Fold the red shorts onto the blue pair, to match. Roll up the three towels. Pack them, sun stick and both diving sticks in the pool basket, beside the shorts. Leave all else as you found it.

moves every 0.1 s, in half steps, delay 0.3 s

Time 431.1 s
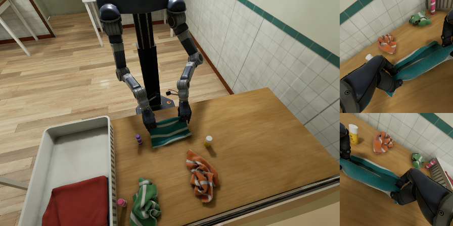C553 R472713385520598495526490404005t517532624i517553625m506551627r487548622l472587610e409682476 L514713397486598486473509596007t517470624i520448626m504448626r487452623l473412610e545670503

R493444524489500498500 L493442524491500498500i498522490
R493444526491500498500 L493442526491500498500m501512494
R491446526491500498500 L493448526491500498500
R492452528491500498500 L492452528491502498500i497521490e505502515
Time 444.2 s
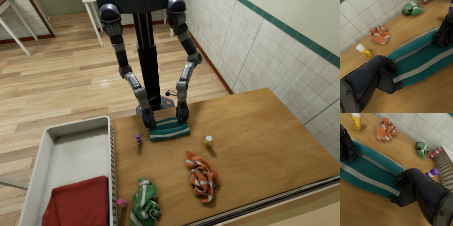C553 R468729397517599504523500403032t515523625i521570625m504570625r487571622l473573609e411686487 L511729407483598496476500597031t515476624i521430626m504430625r487429621l472427609e543674509

L498502502
L498500502
hold
Rr500500499
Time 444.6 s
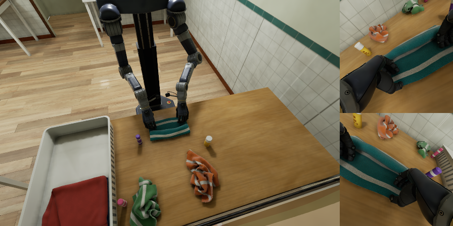C553 R468730397516599504524500403032t515523625i521570625m504570625r487570621l473573609e411686487 L511730408483598496476500597031t515476624i521430626m504430625r487429621l472427609e543674509

hold
R498502502
Rm500500501
Rr500500501 Lm500501500
Rm499500501
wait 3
R498504502 L498502502
L498504502m499500500
R498506502m500501500
Rr500501499 L498504502502500500500
hold
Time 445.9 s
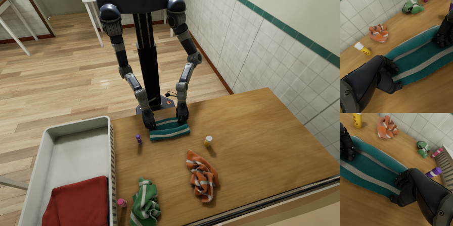C553 R468730397517599504524500403032t515523625i521570625m504570625r487570622l473573609e411686487 L511731408483598495476500597031t515476624i521430626m504430625r487429621l472427609e543674509

Rt500501500m500501501
L498504502m500499501
Rr500501501
hold
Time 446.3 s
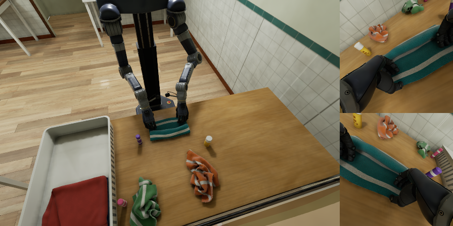C553 R468731397517599503524499403031t515524625i521570625m504570625r487571621l473573609e411686487 L511731408484599496476500597031t515476624i521430626m504430625r487430621l472427609e543674508

Rt499500500
Rt500506499i500496500m500496500r500496500l500495500 Lt500495500i500507500m500504501r500504500l500505500
R500506502t500506500r500495500
Ri500496500m500495500r500495500l500495500 Lt500495500i500507499m500505500r500505500l500505500
R499506504t500503500i500496500m500496500r500495500l500495500 L498506502t500495500i500507499m500505500r500505500l500505500
Rt500504500i500496500m500496501r500495500l500495500 Li500506500m500505500r500505500l500505500
Rt500504500i500496500m500496501r500495500l500495500 Lt500495500m500505500r500505500l500505500
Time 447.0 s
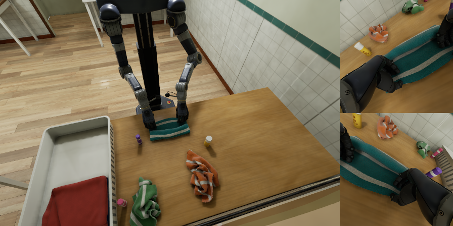C553 R468731397517599503523499403023t515529624i521567625m504566625r487566621l472568609e412685487 L511731408484599496476500597021t515472624i521437626m504434625r487433621l472432609e543674508

Rt500505500i500496500m500496500r500495500l500495500 Lt500495500i500505500m500504500r500505500l500505500
R499508504t499505500i500496500m500495500r500495500l500495500 Lt500494500i500506500m500504501r500505500l501505500
Rt499505500i500496500m500495500r500495500l500495500 Lt500494500i500506500m500504501r500505500l501505500
Rt499506499i500495500m500495500r500495500l500495500 Lt500493499i500506499m500505500r500505500l500505500
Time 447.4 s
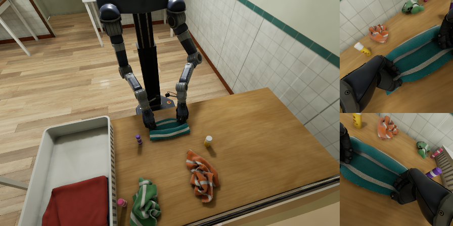C553 R468731397517599503524499403015t516532625i521562625m504562625r487561622l472561609e412685487 L511731407484599496476500597011t515468625i521444626m504440625r487439622l472438609e543674508

Rt499505500i500495500m500495500r500495500l500495500 Lt500491499i500506498m500500499r500505500l500505500
Rt499505500i500495500m500496500r500495500l500495500 Lt500490497i500506498m500502499r500509500l500507500
Rt499505500i500495500m500496500r500495500l501495500 L499506504t501478492i499511496m500505498
Rt499508499i500495500m500501500r500495500l501496500 Lt503468485i498517492m501509497
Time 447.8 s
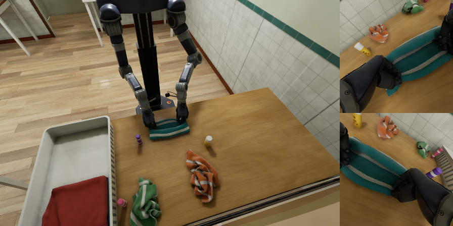C553 R468731397517599503524499403004t516537625i521556625m504557625r487555622l472555609e412685487 L511731407483599496476500597005t515466626i521449626m504442625r487445622l472445609e543674508

Rt499508499i500494499r500495500 Lt504467484i497519492m501509497
Rt499505499i500496499m500499500r500497500 Ll500501500
Rt501515494i499493497m500495499
Rt502527488i498488495m501492498r501496498 Lr500501500
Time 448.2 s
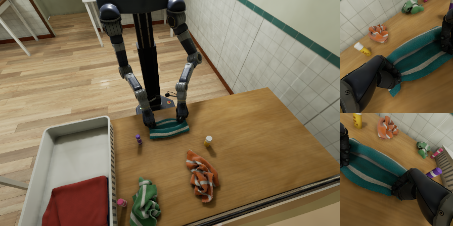C553 R468731397517599503524499403000t516540626i521551626m504556625r487550622l473550609e412685487 L510731408483599496477500597001t515462625i521449626m504443625r487452622l472450609e543674508

Rt504534482i498484492m501490496r501495497 Lt504467484m500509496
Rt504532483
hold
Rt504530484
hold
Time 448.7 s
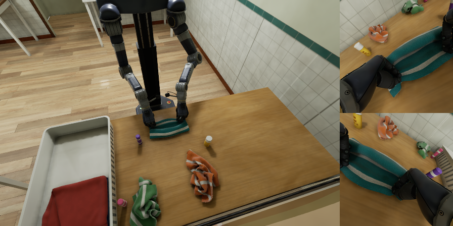C553 R468731397517599503524499403000t515543624i521550625m504556625r488545620l473549609e412685487 L510731408483599496477500597000t515462625i522451625m504444625r487453622l472451609e543674508

hold
hold
hold
R497506505
hold
R497508503
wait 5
R497502503498500500500 L503500503498498498500
R496496501496500499500 L505494503496498499500
R496490499493500497500 L506488499494498499500
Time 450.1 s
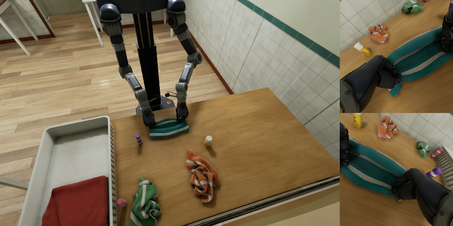C553 R468731397517599503524499403000t515544624i522550625m504556626r488544620l473549609e412685487 L510731408483599496477500597000t515462625i522451625m504444625r487453622l472451609e543674508

R495484497493500497500t504529485 L505482497493500497500
R499480496493500497500 L501478496491500498500t506476488i497516492m500505498
R501478494493500497500 L503478493491500498500
R502476491491500498500 L502476491491500498500
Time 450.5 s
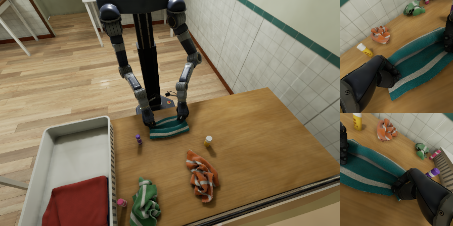C553 R467729396518598499524495403000t515545624i522550626m504556626r488544620l473549609e411686489 L511728407485598492476505597000t512454622i522453625m504447623r487453622l472451609e543675510

R503474487491500498500 L503474487491500498500i498512493m501507497r500496500l500496500
R504474483491500498500 L502476483491500498500i498511494
R504474481491500498500 L504476481491500498500m501507497
R504478479491500498500 L504478481491500498500t507481491i500510495m501507497
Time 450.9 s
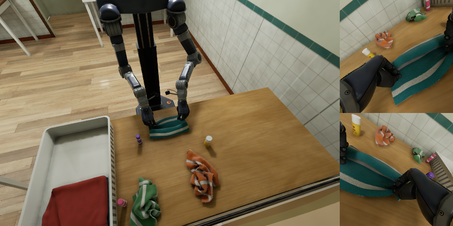C553 R468724394520598494524489403000t515545624i522550626m504556626r488544620l473549609e411686489 L512723404486598485476511596000t512452621i521454624m503446624r487452622l472450609e543675511

R504480479493500497500 L504480479494500499500t506490495i502505498m500504498
R506484478496500499500 L505484476496500499500t505498499i504501501m500502500
R507486474496500499500 L505486476496500499500t504505501i504497502m500500501
R507488474496500499500 L507486474e509482474
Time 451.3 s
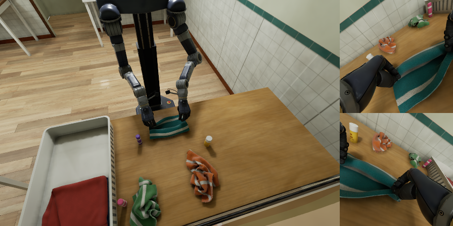C553 R469719389521597488524483404000t515545624i522551626m504556626r488544620l473549609e412685486 L513718399487597480476517596000t510452621i519454624m503445625r487449622l472447609e543674508

R505490474 L507490474498500500500e508480472
R505492474 L507494474e502484473
R505496474 L505496476t502502500m500500499e500486473
R505500476 L505500476e500484473
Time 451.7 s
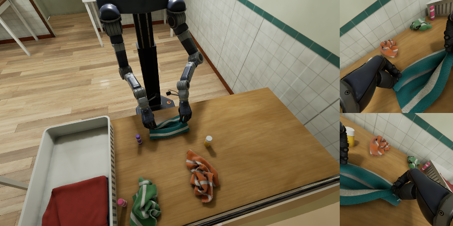C553 R471716382522597486524481405000t515545624i522551626m504556626r488544619l473549609e413684481 L515716393488597478476519595000t512455621i523452625m503445626r487449622l472447609e545670503

R506502478502500500500 L505504476502500500500m500501499
R506506478502500502500 L504508479
R504510481502500502500 L506508480502500502500
R502506489 L504504489
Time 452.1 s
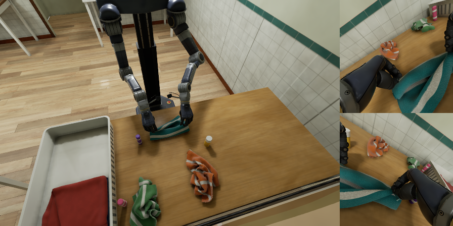C553 R472716376522597487523481405000t515545624i522551626m504556626r488544619l473549609e415681476 L516716387488597478476518595000t512456621i523451625m503445625r487449622l472447609e545667497

Lm501500500
hold
Lt502500501
Lm500501500
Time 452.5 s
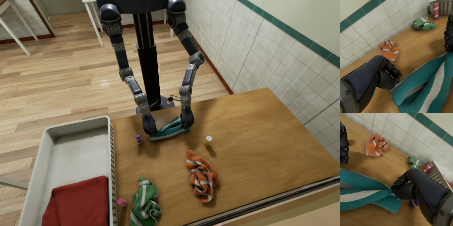C553 R473718373521597488524483404000t515545624i522551626m504556626r488544619l473549609e416680473 L517718384487597480476517596000t512456621i523451625m504445625r487449622l472447609e544665494

L499500504
R499502513504500501500 L497496515502498500500t501505501i500495501m500497500r500495500l500495501
R499502523506498501500 L493494526506496501500t501515502i500486502m500493500r500490500l500490501
R498504529506496501500 L492494530506498501500t501520501i501482501m500486500r500480501l500482500
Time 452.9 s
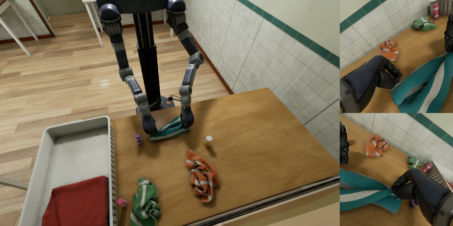C553 R473718374521597488524483404000t515545624i522551626m504556626r488544619l473549609e416680473 L517718384487597480476517596000t512456622i523450625m504445625r487449622l472447609e544665495

R496506528507498503500 L493494532506498501500t501516501i500484500m500488500r500485500
R493508526507498503500 L492496530506498501500i499489499m500491500
R493508526506498501500 L492498528506498501500i498495499r500497499l501496499
R491510526506498501500 L492502528506498501500
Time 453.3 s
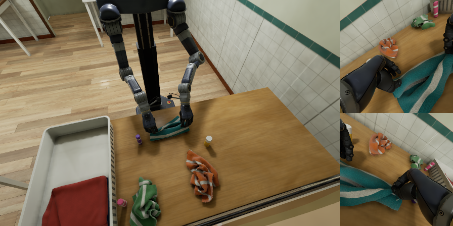C553 R472719379520598493525488404000t515545624i522551626m504556626r488544619l473549609e416681475 L516717391487598484474513596026t514474624i523433627m504433625r487431622l472431610e545667498

R492512528504500501500 L492504528507500503500t501500500i499500499e506502509
R492512528504500501500 L493504526e508500508
R494512528507500503500 L493504526504500501500e502504510
R493514526507500503500 L493506526506500501500
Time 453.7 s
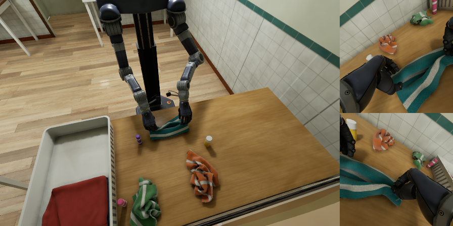C553 R471722385519598497526492404000t515545624i522551626m504556626r488544619l473549609e414683479 L514717397486598488473508596034t514478624i521429626m504429625r487429621l473427609e545669501

R493516526 L491506524506500501500
R491518524504500501500 L491508524504500501500
R493518522504500501500 L493510524504500501500
R493520522504500501500 L495512524504500501500
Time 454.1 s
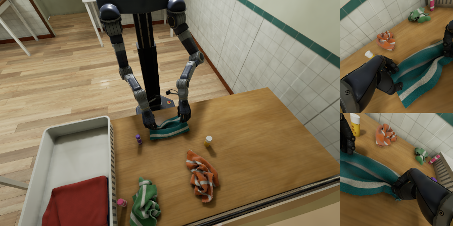C553 R469725391518598501526496404000t515545624i522551626m504556626r488544619l473549609e413684483 L513719402485599492473504596034t515477624i521429625m504429625r487428621l473427609e546670504

R494518520504500501500 L494512520504500501500
R497510513 L497506513
L497502505
R498502502
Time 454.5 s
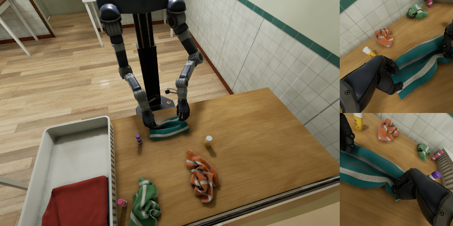C553 R468729395517598504526500404000t515545624i522551626m504556626r488544619l473549609e412685486 L512721407484599495473501596034t515477624i521429625m504429625r487428621l473427609e545672508

hold
R498502502
hold
L498500502t500501500i500499500r500501500l500501500
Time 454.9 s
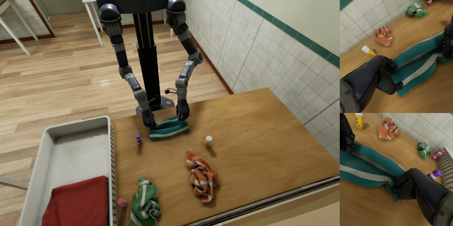C553 R468730396517598505526500404000t514546623i522551626m504556626r488544619l473549609e412685486 L511722407484599495473500596034t515477624i521429625m504429625r487428621l473427609e545673508

L490508502500494500500t500496500i500501500m500501500
L482516502500486502500t500499500
L482518502500482502500t500496500
L486518503498482500500t500501500
L493518504500488500500t500497500i500501500m500501500
L498518502t500502500m500500501
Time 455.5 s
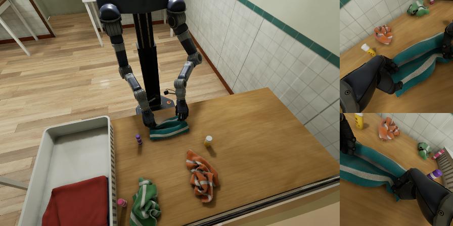C553 R468730396517598505526500404000t514546623i522551626m504556626r488544619l473549609e412685486 L509724407483598494466500594031t515476624i521429625m504430625r487429621l473427609e541674507

L498516500m500499500
L498514502
L500506502m500500499
hold
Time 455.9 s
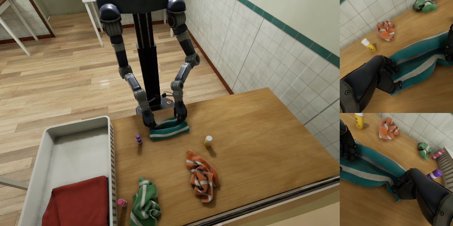C553 R468730396517598505526500404000t514546623i522551626m504556626r488544619l473549609e412685486 L508729407484598493459499591030t515475624i521430625m504430626r487429621l473427609e539676507

hold
hold
hold
L498500500
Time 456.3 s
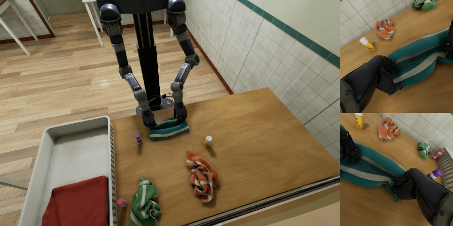C553 R468730396517598505526500404000t514546623i522551626m504556626r488544619l473549609e412685486 L508730407484598493460499591031t515477624i521430625m504430625r487429621l473427609e539676507

hold
L500498500
L500498500
hold
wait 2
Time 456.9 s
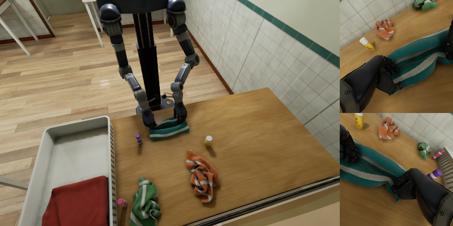C553 R468730396517598505526500404000t514546623i522551626m504556626r488544619l473549609e412685486 L508730407484598493460500591031t515477624i521430625m504430625r487429621l473427609e539676507

L498502502
L498504502
L498506500
L498506500t500498500r500505500l500505500
Lt501493499i500503500m500501500
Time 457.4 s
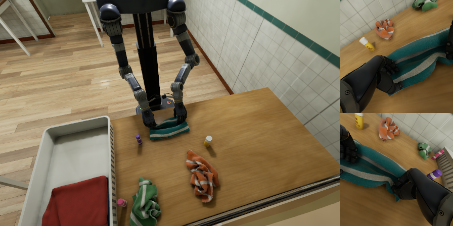C553 R468730396517598505526500404000t514546623i522551626m504556626r488544619l473549609e412685486 L508731407484598493460500591031t515477624i521430625m504430625r487429621l473427609e538676507

L497504503500498500500t501492499
Lm500501500r500503500l500502500
Lt500498500i500502500r500503500l500502500
Lt499501501i500501500m500501501r500503500l500502500
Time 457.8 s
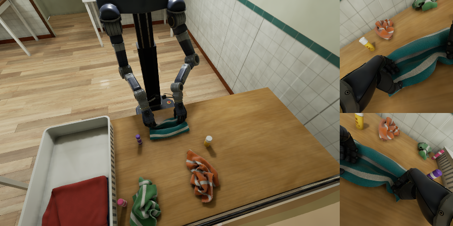C553 R468730396517598505526500404000t514546623i522551626m504556626r488544619l473549609e412685486 L508731407484598493459500591024t516471623i521433625m504431624r487433621l473432609e538676507

Lt499502501l500502500
Lm500501501r500503500l500502500
Ll500502500
Lt500499500i500502500m500502500r500503500
Lt501489497i500507498m500504499
L497506505t502478493i499512497m500507499l500501500
Lt503473489i499514495m500508498r500502500
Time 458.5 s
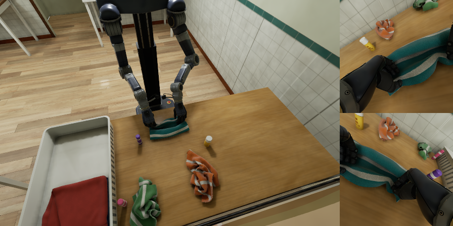C553 R468730396517598505526500404000t514546623i522551626m504556626r488544619l473549609e412685486 L508731407484598492459500591022t515471624i521434625m504433625r487437621l472436609e538676507

Li499511496m500506498r500502500l500502500
L498506502t502484493i500512496m500506498r500503500l500503500
hold
Lt502484493i500513496m500506499r500503501l500503500
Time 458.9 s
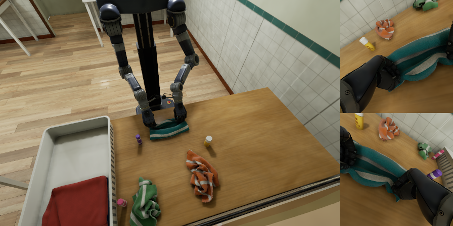C553 R468730396517598505526500404000t514546623i522551626m504556626r488544619l473549609e412685486 L508731407484598492459500591001t516456620i520441624m504440624r487439621l472437609e538676507

Lt502483492i499514495r500503501l500503500
Li499515495m500507498
Lt502482491r500503500l500502500
Lt502481491i499515495l500502500
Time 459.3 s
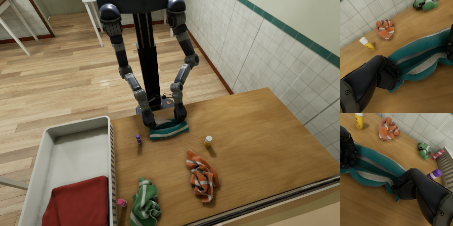C553 R468730396517598505526500404000t514546623i522551626m504556626r488544619l473549609e412685486 L508731407484598492459500591000t517456621i521441624m504441624r487443622l472441609e538676507

Li499516494m501507497r500502500
Lt502480491
Lr500502500l500501500
Lm500508497
Lt502480490i500517493r500502500l500502500
hold
Li499518493
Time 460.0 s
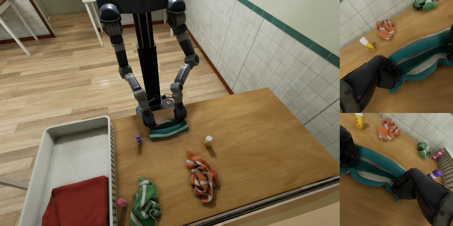C553 R468730396517598505526500404000t514546623i522551626m504556626r488544619l473549609e412685486 L508731407484598492459500591000t517455621i520441625m504442624r487446622l472445609e538676507

Lm501506498r500501500
hold
hold
Lm500506497
R498500500 L499504504500504500500l500501500
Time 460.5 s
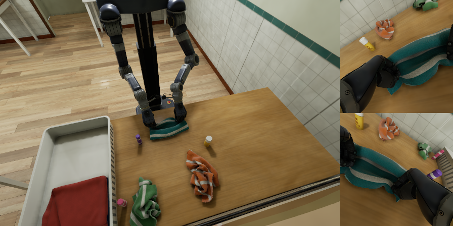C553 R468730396517598505526500404000t514546623i522551626m504556626r488544619l473549609e412685486 L508731407484598492459500591000t516449619i521444625m504445624r488449621l472446609e538676507

R500492498498500498500 L507494505498510498500
R501484496494500499500 L517486502496516499500
R501480494494500499500 L518480498494518499500
R502480491493500497500 L513478495494516499500
R502480489491500496500 L507478492493512497500
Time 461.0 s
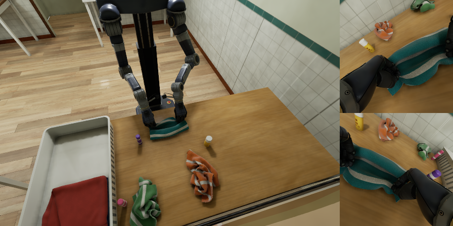C553 R468728395517598503526498404000t513550622i522550625m504553625r488544619l473549609e412685486 L509730407485598492465502594000t516449619i521444625m503445624r487449621l472447609e540676509

R501478487489500496500 L504480489491506496500
R503478485489500498500 L503480487489502496500m501506498
R505480485489500498500 L503482485489500498500
R506484482489500496500i497484492r500503500l500503500 L504486483489500498500
